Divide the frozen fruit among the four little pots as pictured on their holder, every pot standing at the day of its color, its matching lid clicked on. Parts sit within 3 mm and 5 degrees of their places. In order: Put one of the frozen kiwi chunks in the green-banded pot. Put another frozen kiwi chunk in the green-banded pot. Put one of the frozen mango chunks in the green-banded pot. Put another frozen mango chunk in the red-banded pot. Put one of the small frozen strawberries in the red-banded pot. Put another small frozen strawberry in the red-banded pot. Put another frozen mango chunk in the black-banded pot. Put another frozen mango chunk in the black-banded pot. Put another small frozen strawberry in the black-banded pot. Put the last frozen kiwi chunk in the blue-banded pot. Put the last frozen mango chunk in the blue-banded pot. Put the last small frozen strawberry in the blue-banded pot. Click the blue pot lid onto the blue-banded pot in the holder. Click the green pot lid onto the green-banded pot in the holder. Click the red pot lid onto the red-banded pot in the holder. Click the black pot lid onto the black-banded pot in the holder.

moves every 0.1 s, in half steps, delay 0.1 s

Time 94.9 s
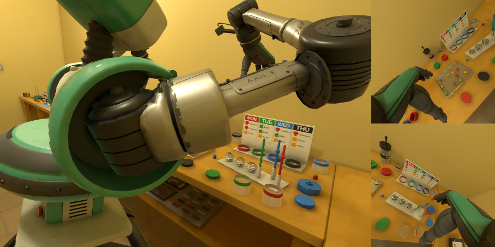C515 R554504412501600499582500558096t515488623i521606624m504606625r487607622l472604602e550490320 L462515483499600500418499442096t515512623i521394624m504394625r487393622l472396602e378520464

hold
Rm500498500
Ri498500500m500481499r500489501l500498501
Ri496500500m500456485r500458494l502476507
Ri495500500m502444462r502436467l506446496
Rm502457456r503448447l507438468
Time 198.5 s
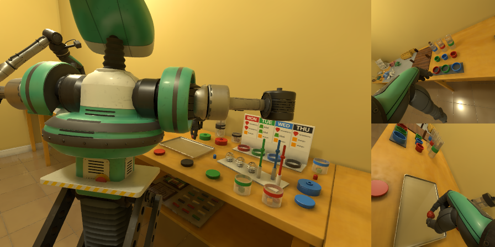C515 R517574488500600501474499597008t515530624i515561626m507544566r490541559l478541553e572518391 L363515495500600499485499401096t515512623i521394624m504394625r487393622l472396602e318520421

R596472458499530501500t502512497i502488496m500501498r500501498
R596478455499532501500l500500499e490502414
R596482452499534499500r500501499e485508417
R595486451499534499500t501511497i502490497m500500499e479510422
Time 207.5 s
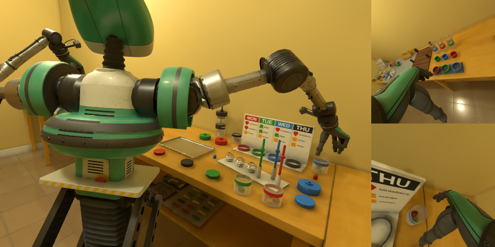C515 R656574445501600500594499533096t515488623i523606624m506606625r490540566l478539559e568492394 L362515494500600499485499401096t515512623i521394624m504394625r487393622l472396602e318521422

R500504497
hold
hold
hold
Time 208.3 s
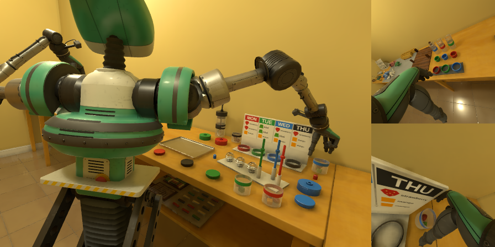C515 R654576449500600499594500535096t515488623i523606624m506606625r490540566l478539559e567491398 L363515495500600499485499401096t515512623i521394624m504394625r487393622l472396602e318521422

R490500473t500507501i500495501m500497500
R479500445500498500500t500513501i500489501m500491500
R469498421t499514501i500485501m500487500
R463498404t499507500i500493500m500488500
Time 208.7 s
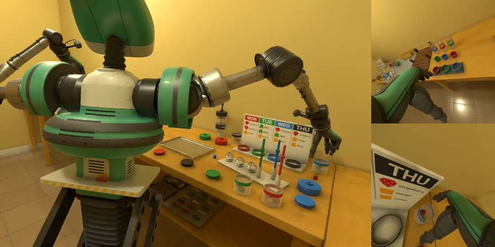C515 R651577442501600500593500536087t516497624i523598625m506600625r490540566l478539559e565485392 L363515495500600499485499401096t515512623i521394624m504394625r487393622l472396602e318521422

R460500395t500504500i500495500m500494500
R458500398t500504500i500499500m500499500
R448502405t500502500i500498500m500498500
R438504412
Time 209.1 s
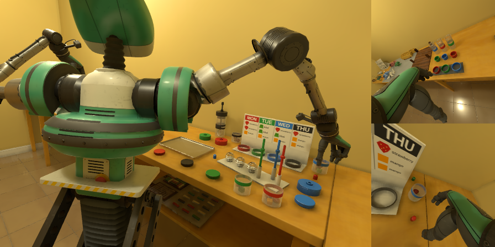C515 R642577420501600500593499536073t515504624i523591625m506592625r490540566l478539559e558475380 L363515495500600499485499401096t515512623i521394624m504394625r487393622l472396602e318521422

R428508422t500499500
R419512431
R414518439499502501500e465456530
R411524445
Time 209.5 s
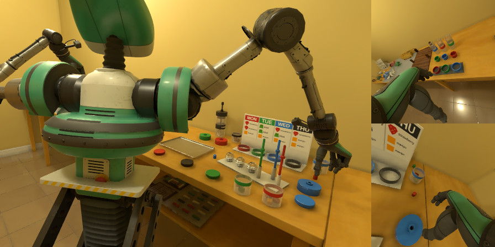C515 R625579404501600500593499535072t515504624i523590625m506590625r490540566l478539559e550465380 L363515495500600499485499401096t515512623i521394624m504394625r487393622l472396602e318521422

R415530449499502501500
R422534450
R439532456500500503500
R459526465
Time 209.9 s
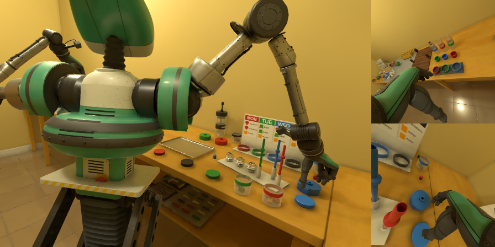C515 R607585392501600499594499534072t515503624i523590625m506590625r490540566l478539559e548462388 L363515495500600499485499401096t515512623i521394624m504394625r487393622l472396602e318521422

R479514479
hold
hold
hold
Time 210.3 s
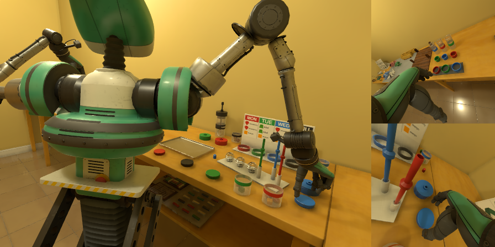C515 R603588389500600500594500534072t515503624i523590625m506590625r490540566l478539559e549463388 L363515495500600499485499401096t515512623i521394624m504394625r487393622l472396602e318521422

R500516500
R500534497t500504500i500497500m500497500
R500540497t500506500i500495500m500495500
R500534497m500495500
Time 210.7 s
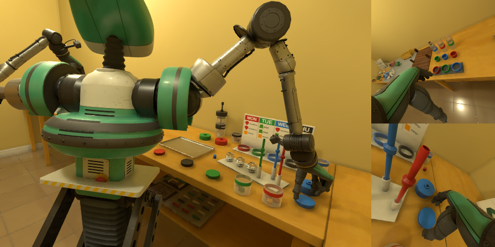C515 R603592389500600500594500534069t515505624i523589625m506589625r490540566l478539559e553467389 L363515495500600499485499401096t515512623i521394624m504394625r487393622l472396602e318521422

R500520497t500505500i500495500m500495500
Rt500505500i500495500m500495500
Rt500505500i500495500m500495500
Rt500504500i500495500m500495500
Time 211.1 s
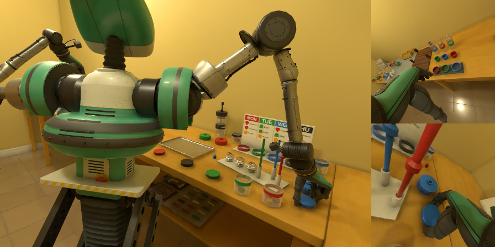C515 R603596388500600500594500534057t515511624i523583625m506582625r490540566l478539559e555469389 L363515495500600499485499401096t515512623i521394624m504394625r487393622l472396602e318521422

Rt500505500i500498500m500498500
Rt501519498i500492499m500493499r500501498l500500498
Rt502532494i499486498m500487497r500500497l501500497
R500496500t503535492i499483498m500484496
R500476500t503535491i498481497m500482495r500500497l501501497e482480487
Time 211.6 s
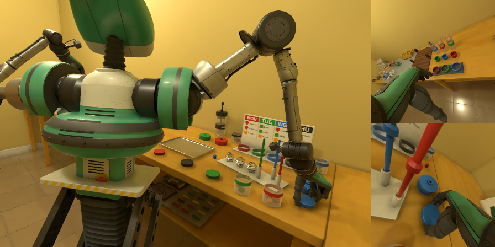C515 R603596388500600500594500534052t515514624i524581625m506581625r490540564l479539557e555469390 L363515495500600499485499401096t515512623i521394624m504394625r487393622l472396602e318521422

R500452500r500500497e463462480
R500432500l500500498e449450477
R499436499r500500497l500500498e456458510
R499464499e477480525
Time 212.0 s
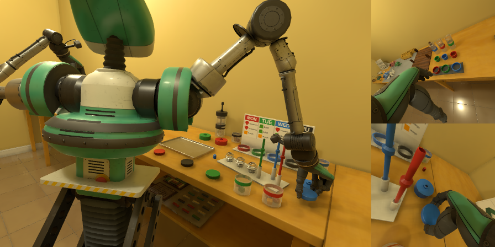C515 R603587388500600500594500534052t515514624i524581625m506581625r490540561l479540555e548462386 L363515495500600499485499401096t515512623i521394624m504394625r487393622l472396602e318521422

Rr500501497l500501498e494496517
hold
R501500501501500501500
Rr500501498l500501498
